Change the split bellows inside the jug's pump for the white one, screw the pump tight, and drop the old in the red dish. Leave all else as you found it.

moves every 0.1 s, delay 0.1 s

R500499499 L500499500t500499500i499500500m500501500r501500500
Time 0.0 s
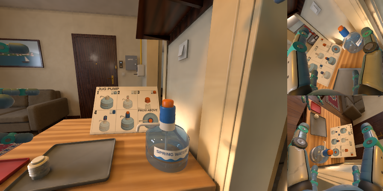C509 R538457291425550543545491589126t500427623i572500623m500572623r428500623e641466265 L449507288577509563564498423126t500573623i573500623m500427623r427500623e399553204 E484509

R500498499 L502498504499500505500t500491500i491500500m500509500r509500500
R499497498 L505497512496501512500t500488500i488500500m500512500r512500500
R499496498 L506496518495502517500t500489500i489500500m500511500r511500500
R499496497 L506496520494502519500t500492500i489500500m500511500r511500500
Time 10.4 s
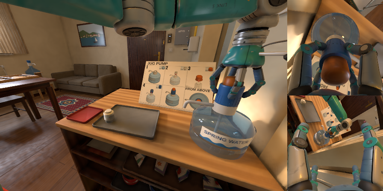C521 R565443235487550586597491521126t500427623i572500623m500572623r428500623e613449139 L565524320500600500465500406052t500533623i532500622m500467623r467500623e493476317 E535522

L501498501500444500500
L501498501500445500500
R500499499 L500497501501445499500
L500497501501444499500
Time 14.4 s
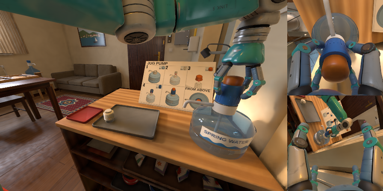C521 R565443235487550586597491521126t500427623i572500623m500572623r428500623e613449139 L565523320500600500501500600063t500538623i538500623m500462623r462500623e493480317 E535522

L499499499499555500500
L500498500500555500500
L500498500500555500500
L500498500500555500500
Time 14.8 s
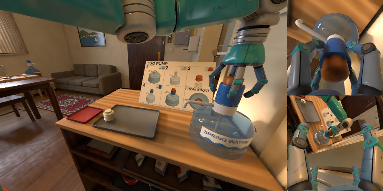C521 R565443235487550586597491521126t500427623i572500623m500572623r428500623e613449139 L565524320500600500573500568063t500539623i538500623m500462623r462500623e493479317 E535522

L499498500500555500500
L499498499500555500500
L500498499500555500500
L500498499499556500500
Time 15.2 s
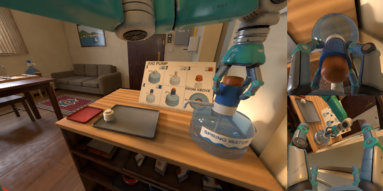C521 R565443235487550586597491521126t500427623i572500623m500572623r428500623e613449139 L565524320500600501600500494063t500539623i538500623m500462623r462500623e493478317 E535522

L500498500499555500500
L499498500500555500500
L499498500500555500500
L500498500500555500500
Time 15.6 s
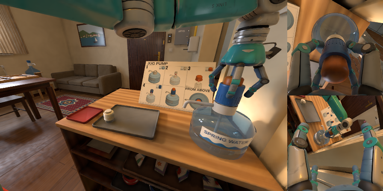C521 R565443235487550586597491521126t500427623i572500623m500572623r428500623e613449139 L565524320500600500564500423063t500539623i538500623m500462623r462500623e492477318 E535522

L500498500500555500500e502503499
L500498499500555500500
L500499499500552500500
L499498500500533500500
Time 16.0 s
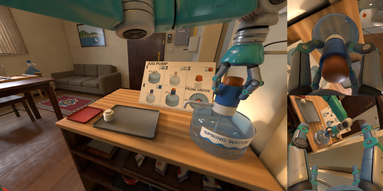C521 R565443235487550586597491521126t500427623i572500623m500572623r428500623e613449139 L565524320501600500489500401063t500539623i538500623m500462623r462500623e493477317 E535522

L499498500
hold
L500498499500500500500
hold
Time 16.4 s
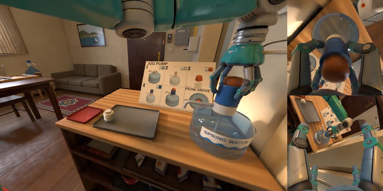C521 R565443235487550586597491521126t500427623i572500623m500572623r428500623e613449139 L565524320501600500479500402063t500539623i538500623m500462623r462500623e492477317 E535522

Lt500496500i496500500m500504500r504500500
Lt500495500m500505500r505500500
Lt500495500i495500500r505500500
Lt500499500i496500500m500505500r501500500
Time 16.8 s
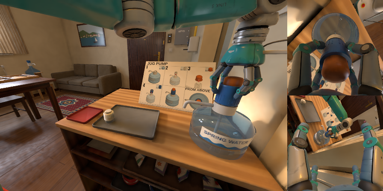C521 R565443235487550586597491521126t500427623i572500623m500572623r428500623e613449139 L565524320501600500479500402057t500536623i535500623m500465623r464500623e493477317 E535522

L500499500500496500500t500499500i499500500m500501500r501500500
L500499500500477500500t500493498i492500498m500509498r510500498
L499498499500456500500t500487496i485500495m500516495r518500495
L499498499500446500500t500484495i480500494m500521493r522500493
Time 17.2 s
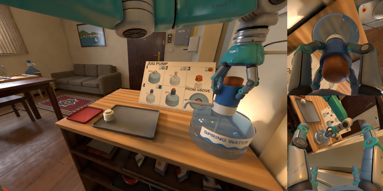C521 R565443235487550586597491521126t500427623i572500623m500572623r428500623e613449139 L565524320500600500512500401054t500534623i533500623m500466623r465500623e493477317 E535522

L500498499501444500500i481500494
L500497499501444500500
L500497499500444500500t500486496
L500498499500444499500
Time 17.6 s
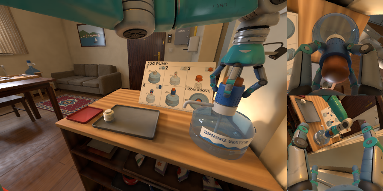C521 R565443235487550586597491521126t500427623i572500623m500572623r428500623e613449139 L565524320500600500581500441053t500534623i533500622m500467623r466500623e493477317 E535522

L500498499501443499500
L500497499501443500500
L500497499500444500500
L501497499500444500500e500505498
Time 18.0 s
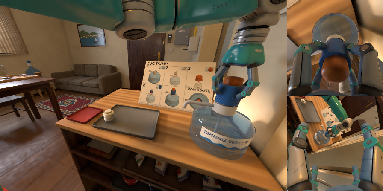C521 R565443235487550586597491521126t500427623i572500623m500572623r428500623e613449139 L565524320500600500598500520053t500533623i533500622m500467623r466500623e493478317 E535522

L501497499501444500500
L501497499501444500500
L501497499501444500500
L501497499500443499500
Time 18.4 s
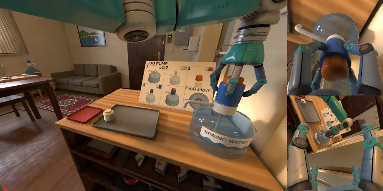C521 R565443235487550586597491521126t500427623i572500623m500572623r428500623e613449139 L565523320499600500551500586053t500534623i533500623m500467623r466500623e493479317 E535522

L501498500500443499500
L501497500501444500500
L501497500501444500500
L501498500500443500500
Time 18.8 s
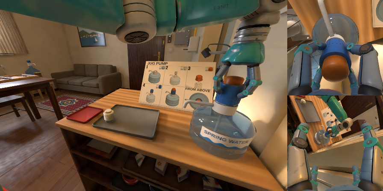C521 R565443235487550586597491521126t500427623i572500623m500572623r428500623e613449139 L565523320499600500481500598053t500534623i533500623m500467623r466500623e493479317 E535522

L500497500500443500500e501506498
L500497500501444500500
L500498500501448500500
L500498500500467500500
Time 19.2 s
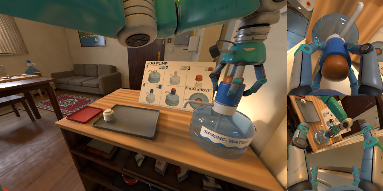C521 R565443235487550586597491521126t500427623i572500623m500572623r428500623e613449139 L565523320500600500415500553053t500534623i533500623m500467623r466500623e494481316 E535522

L500498500500487500500
hold
hold
L500498500500501500500t500489497i485500496m500515496r515500496
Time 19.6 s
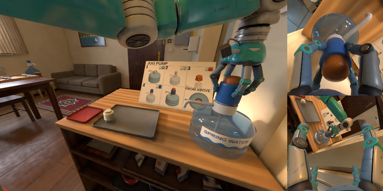C521 R565443235487550586597491521126t500427623i572500623m500572623r428500623e613449139 L565523320500600500406500534053t500534623i533500623m500467623r466500623e494482316 E535522

L500498500500503500500t500496499i495500499m500505499r505500499
L500498500500504500500t500501500i501500500m500499500r499500500
L500498500500508500500t500502500i502500500m500498500r498500500
L500498500500526500500t500503500i503500500m500497500r497500500
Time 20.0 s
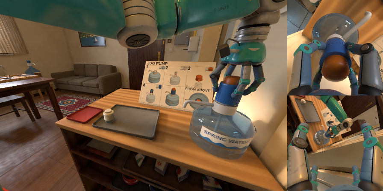C521 R565443235487550586597491521126t500427623i572500623m500572623r428500623e613449139 L565523320500600499408500539056t500536623i535500623m500466623r465500623e494482316 E535522

L500498500500545500500
L499498500500554500500t500502500i502500500m500498500
L499498499500555500500t500501500i501500500
L500498499500555500500m500499500r499500500
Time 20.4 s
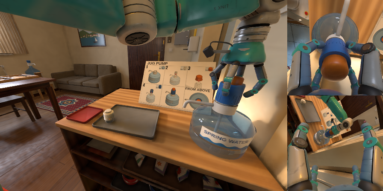C521 R565443235487550586597491521126t500427623i572500623m500572623r428500623e613449139 L565523320500600500459500591062t500538623i537500623m500463623r462500623e493480316 E535522

L500498500500555500500i501500500m500499500
L499498500500556500500m500499500
L499498499500556500500m500499500
L500498499500555500500m500499500
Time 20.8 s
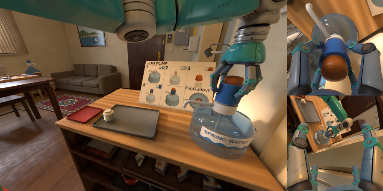C521 R565443235487550586597491521126t500427623i572500623m500572623r428500623e613449139 L565523320500600500539500592063t500538623i538500623m500462623r462500623e493478317 E535522

L500498499500555500500e500501500
L500498500500556500500
L499499499500556501500
L499498500500555501500
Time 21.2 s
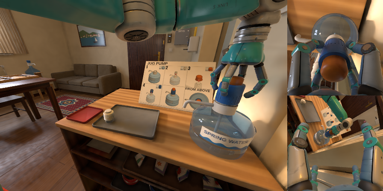C521 R565443235487550586597491521126t500427623i572500623m500572623r428500623e613449139 L565523320500600500590500544063t500538623i538500623m500462623r462500623e493478317 E535522

L500498500499555500500
L500498500499555500500
L499498500500555500500
L499498499500556500500
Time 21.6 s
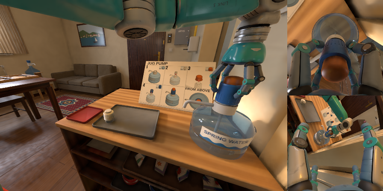C521 R565443235487550586597491521126t500427623i572500623m500572623r428500623e613449139 L565523320500600500594500465063t500538623i538500623m500462623r462500623e493477317 E535522

L500498499500556500500
L500498500500555500500
L500498500500555500500
L500498499499556500500
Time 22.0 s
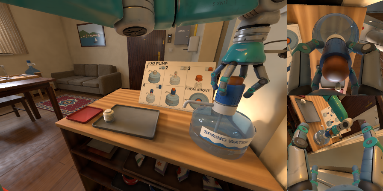C521 R565443235487550586597491521126t500427623i572500623m500572623r428500623e613449139 L565523320500600501529500404063t500538623i538500623m500462623r462500623e493476317 E535522

L499498499499552500500e501502500
L499498500500533500500
hold
hold
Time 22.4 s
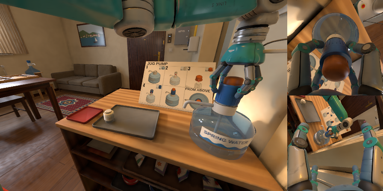C521 R565443235487550586597491521126t500427623i572500623m500572623r428500623e613449139 L565523320501600500479500402063t500538623i538500623m500462623r462500623e492476317 E535522

L500498499
Lt500496500i496500500m500504500r504500500
Lt500495500r505500500
Lt500495500i495500500m500505500
Lt500501500i496500500m500505500r499500500
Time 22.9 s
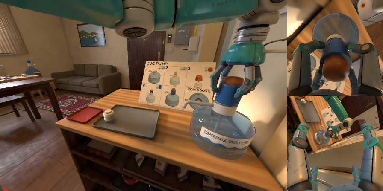C521 R565443235487550586597491521126t500427623i572500623m500572623r428500623e613449139 L565523320501600500479500402058t500536623i535500623m500465623r464500623e493476317 E535522

L500498500500496500500t500501500i495500500m500500501
L500498500500477500500t500494499i494500499m500506499r508500499
L499498499500457500500t500487497i487500496m500514496r517500496
L499498500500446500500t500484495i480500493m500521493r523500493
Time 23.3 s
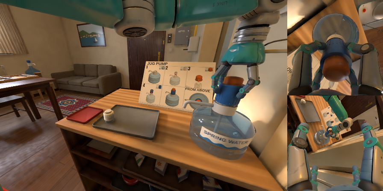C521 R565443235487550586597491521126t500427623i572500623m500572623r428500623e613449139 L565523320500600500512500401055t500534623i533500623m500466623r465500623e493476317 E535522

L499498500500444500500i480500493m500521493
L500498499501443500500
L500498499501444500500
L500498499500444500500
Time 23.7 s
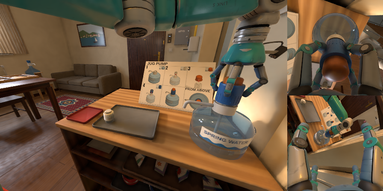C521 R565443235487550586597491521126t500427623i572500623m500572623r428500623e613449139 L565523320500600500581500442053t500534623i532500623m500467623r465500623e493477317 E535522

L500498499500444499500e501505500
L500498499501443500500
L500498499501443500500
L501498499501444500500
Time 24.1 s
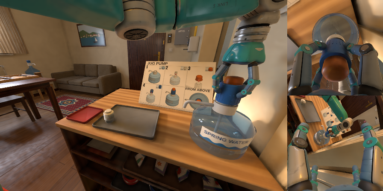C521 R565443235487550586597491521126t500427623i572500623m500572623r428500623e613449139 L565523320499600500598500521053t500533623i532500623m500467623r465500623e493478317 E535522

L501498499500444499500
L501498499500444499500
L501498499501444500500
L501498499501444500500
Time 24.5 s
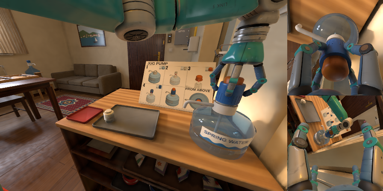C521 R565443235487550586597490521126t500427623i572500623m500572623r428500623e613449139 L565523320500600500560500580053t500533623i532500623m500467623r466500623e493478317 E535522

L501498499501443500500
L501498500500443499500e502505499
L502498500500444500500
L501498500501444500500
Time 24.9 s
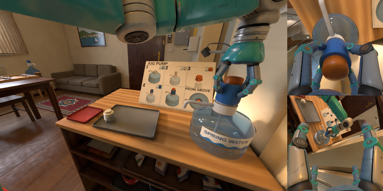C521 R565443235487550586597491521126t500427623i572500623m500572623r428500623e613449139 L565523320499600499471501596053t500534623i533500623m500467623r466500623e494480316 E535522

L501498500501443500500i480499493m501520493r520499493
L501498500501444499500i480499493m501520493r520499493
L501498500501448500500i480499493m502520493r520499493
L501498501500467500500i480499493m502519494r520498494
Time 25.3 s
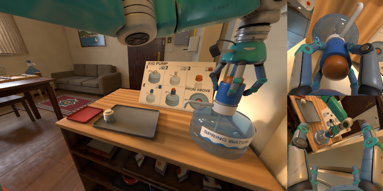C521 R565443235487550586597491521126t500427623i572500623m500572623r428500623e613449139 L565523320500600500411500545053t500534623i533500623m500467623r466500623e494481316 E535522

L501498501500487500500i480498493m502519494r520498494
Li480498493m502519494r520498494
Li480498493m502519494r520498494
Lt500489497i485499495m502515496r515499496
L500498501500501500500t500496499i495500499m501505499r505500499
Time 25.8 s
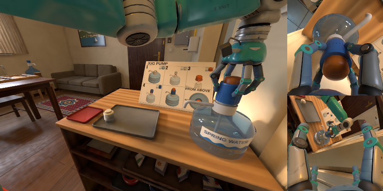C521 R565443235487550586597491521126t500427623i572500623m500572623r428500623e613449139 L565523320500600499406500534053t500534623i533500623m500467623r466500623e494481316 E535522

L501498501500503500500t500501500i501500500m500499500r499500500
L501498501500504500500t500502500i502500500m500498500r498500500
L500498500500509500500t500503500i503500500m500497500r497500500
L500498500500527500500r497500500
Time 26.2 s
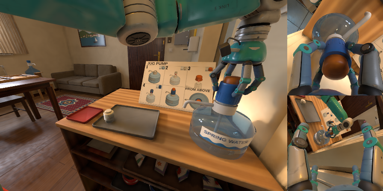C521 R565443235487550586597491521126t500427623i572500623m500572623r428500623e613449139 L565522320499600499408500540058t500537623i536500623m500465623r464500623e494481316 E535522

L499498500500545500500m500498500r498500500
L499498500500553500500i502500500m500498500
L499498499500555500500i501500500e499502500
L500498499500556500500i501500500
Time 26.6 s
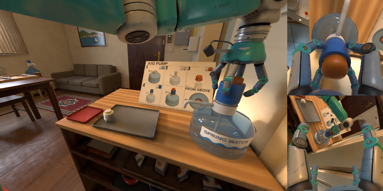C521 R565443235487550586597491521126t500427623i572500623m500572623r428500623e613449139 L565522320499600500449500586062t500538623i537500623m500463623r462500623e494479316 E535522

L500499499500556500500i501500500m500499500
L500498500500555500500t500501500
L499498500499555500500m500499500r499500500
L499498500499556500500
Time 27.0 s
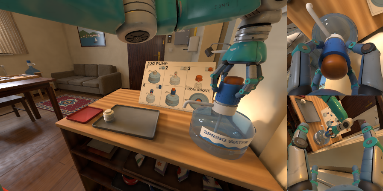C521 R565443235487550586597491521126t500427623i572500623m500572623r428500623e613449139 L565523320500600500538500592063t500539623i538500623m500462623r462500623e493479316 E535522

L500498500500556500500
L500498499500555500500
L499498499500555500500
L499498499500556500500
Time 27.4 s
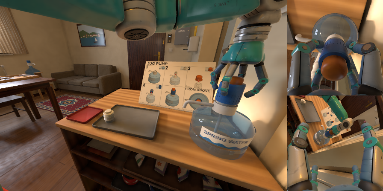C521 R565443235487550586597491521126t500427623i572500623m500572623r428500623e613449139 L565523320500600500594500535064t500539623i538500623m500462623r461500623e493477317 E535522

L499498499500556500500
L500498500500555500500
L500498500500555500500
L500498500499556500500
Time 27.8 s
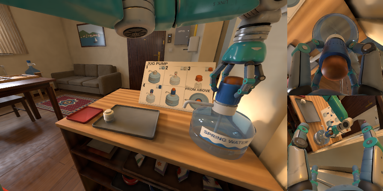C521 R565443235487550586597491521126t500427623i572500623m500572623r428500623e613449139 L565523320500600501590500456064t500539623i538500623m500462623r461500623e493476317 E535522

L499498499499556500500e499502501
L499498499500555500500
L499499499500555500500
L500498500500556500500
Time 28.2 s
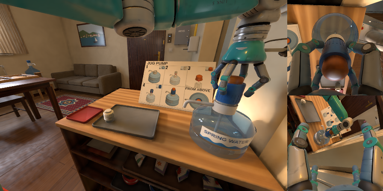C521 R565443235487550586597491521126t500427623i572500623m500572623r428500623e613449139 L565522320501600500538500408064t500539623i538500623m500462623r461500623e493476317 E535522

L500498500500552500500
L500498499500532500500
L499498499500512500500
hold
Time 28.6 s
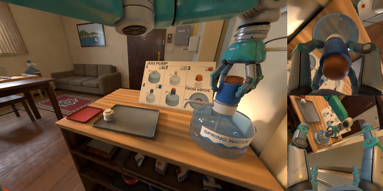C521 R565443235487550586597491521126t500427623i572500623m500572623r428500623e613449139 L565522320501600500479500402064t500539623i538500623m500462623r461500623e492475318 E535522

hold
Lt500496500i496500500m500504500r504500500
Lt500495500i495500500m500505500r505500500
hold
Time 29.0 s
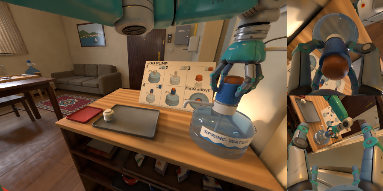C521 R565443235487550586597491521126t500427623i572500623m500572623r428500623e613449139 L565522320501600500479500402061t500537623i537500623m500463623r463500623e492475318 E535522

Lt500495500i495500500m500505500r505500500
L500498500500496500500t500498499i496500499m500503499r503500499
L500498500500477500500t500492498i489500497m500511497r511500497
L500498499500456500500t500487496i481500494m500519494r519500494
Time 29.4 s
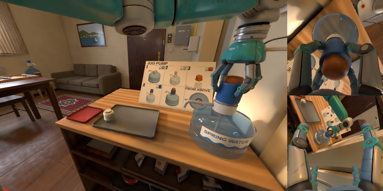C521 R565443235487550586597491521126t500427623i572500623m500572623r428500623e613449139 L565522320500600500493500400055t500535623i534500623m500466623r465500623e493475318 E535522

L500498499501446500500t500485496i480500494m500520494r521500494
L500498499501444500500t500486496r520500494
L500498499500444500500i481500494e500503499
L500498500500444499500
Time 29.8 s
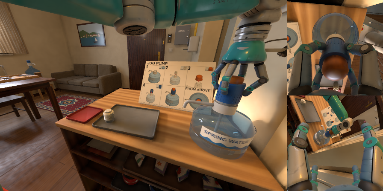C521 R565443235487550586597491521126t500427623i572500623m500572623r428500623e613449139 L565522320500600500567500426053t500533623i533500623m500467623r466500623e493476317 E535522

L500498499501444500500
L500498499501443500500
L500498499500443500500
L500498499500444499500e500505500
